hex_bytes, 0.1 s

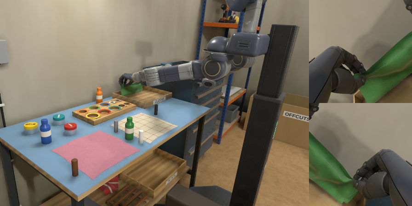R -72 414 1642, -42 85 31, -80 -51 32, 0, tips 17 41 124, 21 55 126, 3 51 126, -12 47 121, -28 49 110. L -177 413 1492, -43 85 31, 55 51 -66, 3, tips 15 -46 122, 21 -61 125, 4 -67 125, -13 -61 122, -27 -62 110. Base. Camera 501, 2 33 94, 100 -7 0

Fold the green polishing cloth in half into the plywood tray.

8157C280F812805805FFF80080080080080080080080080080080080080080080080D84380C7F47FF7FDFFF800800800800800800800800800800800800800800800800800800
